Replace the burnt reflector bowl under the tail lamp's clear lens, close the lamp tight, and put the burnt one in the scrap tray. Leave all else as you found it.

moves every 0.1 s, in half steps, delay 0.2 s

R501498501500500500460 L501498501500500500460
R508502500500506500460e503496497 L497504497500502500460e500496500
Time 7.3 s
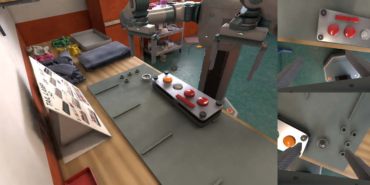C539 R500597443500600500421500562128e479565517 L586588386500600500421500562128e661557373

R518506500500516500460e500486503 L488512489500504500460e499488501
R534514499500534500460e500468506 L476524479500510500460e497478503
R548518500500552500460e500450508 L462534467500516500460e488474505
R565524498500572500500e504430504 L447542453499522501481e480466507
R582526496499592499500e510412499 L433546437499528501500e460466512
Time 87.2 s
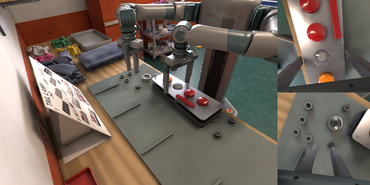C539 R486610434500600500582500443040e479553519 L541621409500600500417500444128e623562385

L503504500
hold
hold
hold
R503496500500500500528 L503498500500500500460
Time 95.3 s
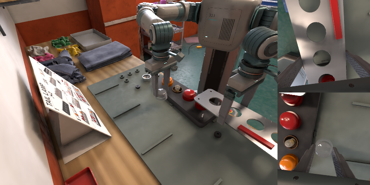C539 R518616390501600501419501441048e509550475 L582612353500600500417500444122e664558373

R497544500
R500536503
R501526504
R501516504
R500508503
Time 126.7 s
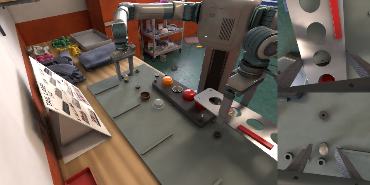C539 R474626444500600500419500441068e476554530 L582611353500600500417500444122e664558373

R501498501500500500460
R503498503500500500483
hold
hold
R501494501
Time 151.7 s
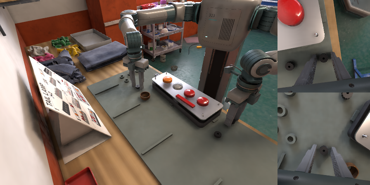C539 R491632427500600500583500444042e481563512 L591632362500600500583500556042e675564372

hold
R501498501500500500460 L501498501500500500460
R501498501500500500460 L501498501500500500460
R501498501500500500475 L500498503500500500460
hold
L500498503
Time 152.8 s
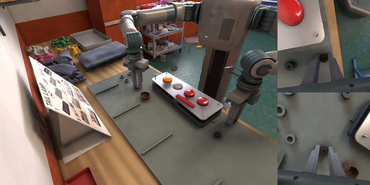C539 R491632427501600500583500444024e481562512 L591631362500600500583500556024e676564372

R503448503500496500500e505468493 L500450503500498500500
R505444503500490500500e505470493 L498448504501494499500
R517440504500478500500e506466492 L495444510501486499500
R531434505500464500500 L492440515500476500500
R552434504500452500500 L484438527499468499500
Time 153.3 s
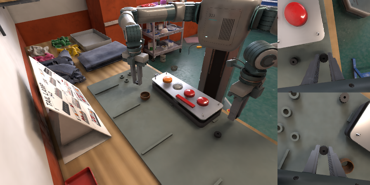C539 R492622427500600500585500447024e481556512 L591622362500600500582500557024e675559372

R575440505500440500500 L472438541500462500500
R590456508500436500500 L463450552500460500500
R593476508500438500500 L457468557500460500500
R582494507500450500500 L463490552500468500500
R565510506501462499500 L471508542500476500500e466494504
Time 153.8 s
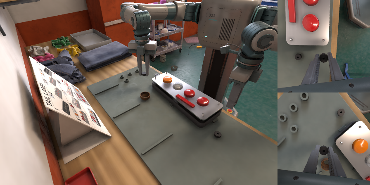C539 R505610428500600500599500484024e483551510 L585611369500600500565500576024e669553373

R542518505501476499500 L482518527500484500500e477502502
R524520503 L489520515
R510516502 L497516508
R504512502 L500510503
L501506501
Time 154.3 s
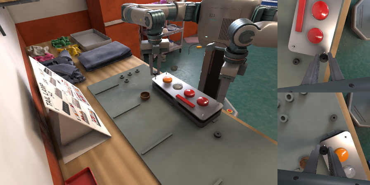C539 R516613429500600500600500506024e484553507 L580613375500600500553500585024e665553373

hold
hold
hold
R500504503 L501502501
R500510503 L501508501
R500514503 L500512503
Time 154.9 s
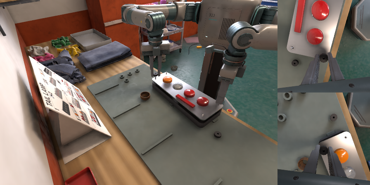C539 R516614429500600500600500506024e483553507 L580614375500600500553500585024e665554373

R501512501 L500512503
R501510501 L500510503
R501508501 L501508501
R501510501 L501508501
R501508501 L501508501
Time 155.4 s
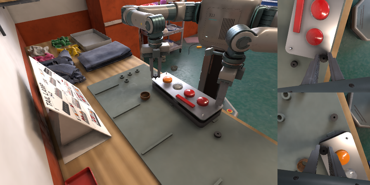C539 R516617429500600500600500506024e483555507 L580617376500600500553500585024e665555373

R501506501
hold
hold
hold
R501502501499516501500e501496499 L500500503500518500500
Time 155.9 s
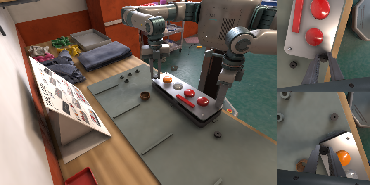C539 R516618429500600500600500506024e483556507 L580618375500600500553500585024e665556373

R501502501499540501500 L500500503500540500500
R501502501499576501500 L500500503500576500500
R501502501500608500500e501494499 L500500503500608500500
R501502501500630500500 L500500503500632500500
R501502501500640500500 L500500503500642500500
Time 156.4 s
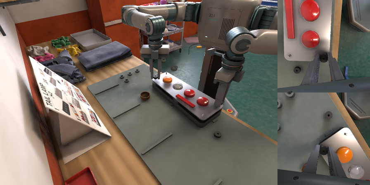C539 R516618429500600500595500470024e483555508 L580618375500600500580500560024e665557373

R501502501500644500500e501492499 L500500503500644500500
R501502501500646500500 L500500503500644500500
R501502501500646500500 L500500503500644500500
R501502501500646500500e503492497 L500500503500644500500e494504500
R501502501500646500500 L500500503500644500500
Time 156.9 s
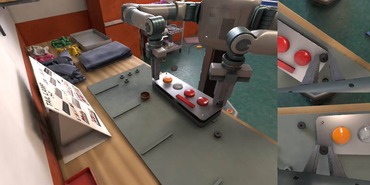C539 R516618429500600500522500402024e483552508 L580618375500600500592500460024e665559373

R501502501500646500500 L500500503500644500500
R501502501500646500500e503488497 L500500503500644500500
R501502501500646500500 L500500503500644500500
R501502501500646500500 L500500503500644500500
R501502501500646500500e504486496 L500500503500644500500
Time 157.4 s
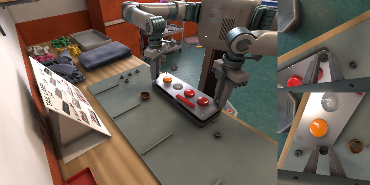C539 R516618429500600500425500434024e484550508 L580618375500600500509500400024e665560373

R501502501500646500500 L500500503500646500500
R501502501500646500500 L500500503500646500500
R501502501500646500500 L500500503500644500500e493500501
R501502501500646500500e504486496 L500500503500644500500
R501502501500644500500 L500500503500644500500
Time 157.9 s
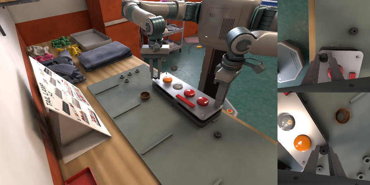C539 R516618429500600500406500534024e484547508 L580618375500600500417500444024e664561373

R501502501500644500500 L500500503500644500500
R501502501500646500500e504484499 L500500503500644500500
R501502501500646500500 L500500503500644500500
R501502501500646500500 L500500503500644500500
R501502501500640500500e507484493 L500500503500638500500
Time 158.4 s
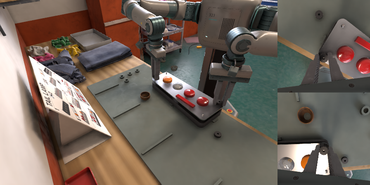C539 R516618429500600500485500599024e485543508 L580618375500600500411500546024e664561373

R501502501500630500500 L500500503500628500500
R500502503500600500500 L500500503500600500500
R500502503500566500500 L500500503499566501500
R500502503500534500500 L500500503499534501500
hold
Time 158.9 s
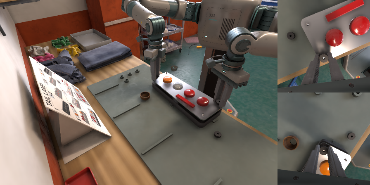C539 R516618429500600500564500577024e486539508 L580618375500600500475500597024e664562373

hold
hold
L500500503500500500500
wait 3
R501502501500484500514 L500500503500482500514
R501502501500462500512 L500500503500460500512
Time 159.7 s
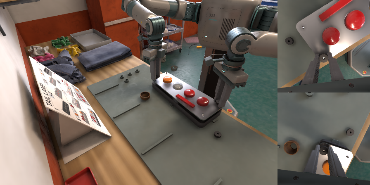C539 R516618429500600500568500573024e486539508 L580618375500600500481500598024e664562373

R501500501501424501500e500512492 L501500501500422500500
R500496503500392500500 L501496501500390500500
R500496503500370500500 L501496501500370500500
R500500503500360500500e496520496 L501496501500360500500e497492503
R501500501500358500500 L501498501500358500500
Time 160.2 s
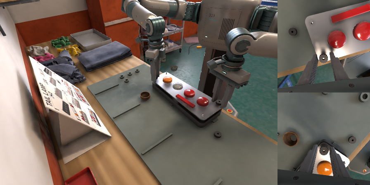C539 R516619429500600500528500596036e485542508 L580618375500600500438500579036e664562373

R501498501501356501500 L501498501500356500500
R501498501501356501500 L501498501500356500500
R501498501500356500500e499518496 L501498501500356500500
R501498501500356500500 L501498501500356500500
R500500503500356500500 L501498501500356500500e496492501
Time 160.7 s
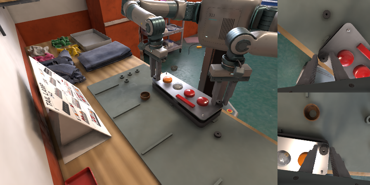C539 R516619429500600500430500571036e485546508 L580618375500600500401500485036e664561373

R500498503500356500500 L501498501500356500500
R501498501500356500500e499514496 L501498501499356501500
R501498501499356501500 L500498503499356501500
R501498501499356501500 L500498503500356500500
R501500501500356500500e499516496 L500498503500356500500
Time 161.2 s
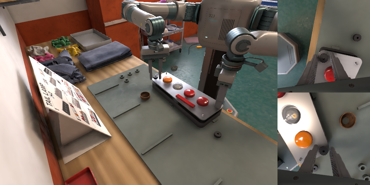C539 R516619429500600500404500473036e484549508 L580618375500600500465500406036e665559373

R501500501500356500500 L500500503500354500500
R501498501500356500500 L501498501500354500500
R501498501499356501500e500516494 L503498503500356500500
R500498503499356501500 L501498501500356500500
R501498501499356501500e500510497 L501498501500356500500
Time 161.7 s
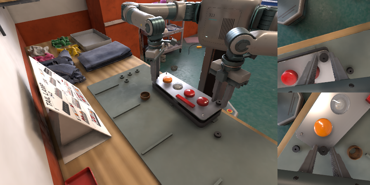C539 R516619429500600500477500403036e483552508 L580619375500600500566500425036e665559373

R501498501500356500500 L501498501499356501500
R501498501500356500500 L501498501499356501500
R501498501500356500500e502512493 L501498501500356500500
R500498503500362500500 L500498503500362500500
R500498503500372500500 L500496503500372500500e496492501
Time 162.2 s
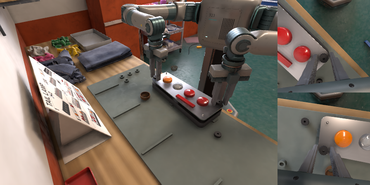C539 R516619429500600500574500433036e483554508 L580619375500600500598500521036e665558373

R501498501500400500500 L500496503500402500500
R501498501499434501500 L501498501500434500500
R501498501499466501500 L501500501500466500500
R501498501500486500500
hold
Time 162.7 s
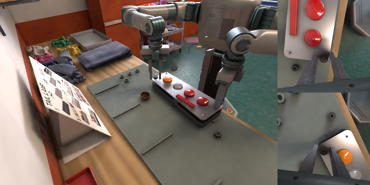C539 R516619429500600500600500503036e483556507 L580618376500600500556500583036e665557373

hold
hold
R500500503500518500464 L501498501500518500464
R500500503500540500500 L501498501500540500500
R500498503500576500500e501492499 L501498501500576500500
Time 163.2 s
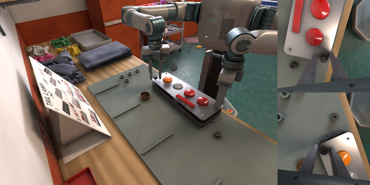C539 R516619429500600500600500506036e483556507 L580619375500600500553500584034e665557373

R500498503500608500500 L501498501500608500500
R501498501500630500500 L501498501500630500500
R501498501500640500500e501494499 L501498501500640500500
R501498501500644500500 L501498501500642500500
R501498501500644500500e501488499 L501498501500644500500e496502501
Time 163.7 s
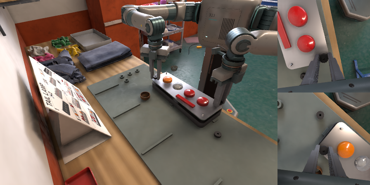C539 R516619429500600500582500442024e483554508 L580619376500600500595500532024e665558373

R501498501500644500500 L501498501500644500500
R501498501500644500500 L500498500500644500500
R501498501500644500500e503488497 L499498501500644500500
R501498501500644500500 L499498501500644500500
R501498501500644500500 L499498501499644501500
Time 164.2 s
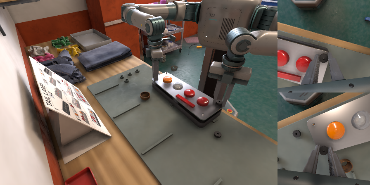C539 R516619429500600500489500401024e483552508 L580619376500600500574500433024e665559373

R501498501500644500500e504486496 L500498503499644501500
R501498501500644500500 L500498503499646501500
R501498501500644500500 L500498503499646501500
R501498501500644500500 L500498503500644500500e493500501
R501498501500644500500e504486496 L500498503500644500500
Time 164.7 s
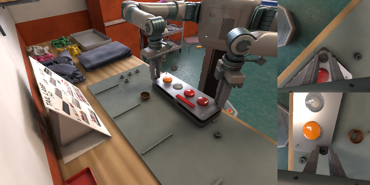C539 R516619429500600500408500461024e484549508 L580619375500600500477500403024e665561373

R501498501500646500500 L500496503500644500500
R500498500500646500500 L500496503500644500500
R500498500500644500500e504486496 L500496503500644500500
R500498500500644500500 L500496503500644500500
R500498500500644500500 L500496503500646500500
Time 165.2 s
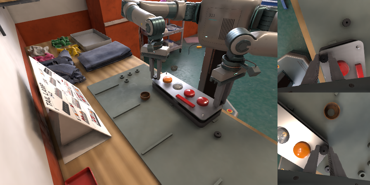C539 R516619429500600500422500563024e484546508 L580619375500600500404500473024e664561373

R500498500500644500500e506482497 L500496503500646500500
R500498503500644500500 L500496503500644500500
R500498503500638500500 L500496503500638500500
R500498503500630500500e506486495 L501496504500628500500
R500498503500600500500 L501496504500598500500
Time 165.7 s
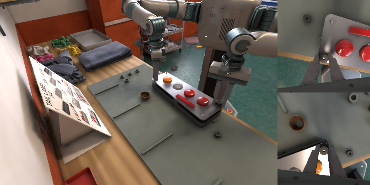C539 R516619429500600500516500599024e485542508 L580619375500600500430500571024e664562373

R500498503500566500500 L503496503500566500500
R500498503500534500500 L501496501500534500500
hold
hold
hold
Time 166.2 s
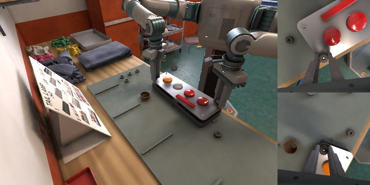C539 R516619429500600500568500573024e486540508 L580619375500600500480500598024e664563373

hold
R500498503500482500514 L501496501500482500515
R500498503500460500512 L501496501500460500512
R501498501500424500500e499512496 L501498504500424500500
R501498501500392500500 L500500503500392500500e496492501
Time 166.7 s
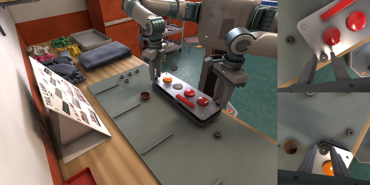C539 R516619429500600500562500579038e486540508 L580618375500600500472500596036e664562373

R501500501500370500500 L500500503500370500500
R500498503500360500500e497520494 L501498501500362500500
R501498501500358500500 L501496501500358500500
R501498501500356500500 L501496501500356500500
R501500501500356500500e497520494 L501498501500356500500
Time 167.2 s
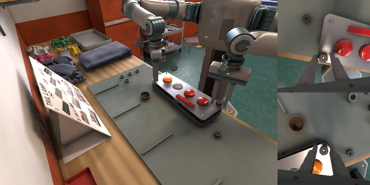C539 R516619429500600500476500597036e485543508 L580619375500600500407500538036e664561373

R500498503500356500500 L501498501499356501500
R501498501500356500500 L501498501499356501500
R503498503499356501500e499518496 L501498501499356501500
R501498501499356501500 L501498501501356501500
R501498501499356501500 L500498503501356501500
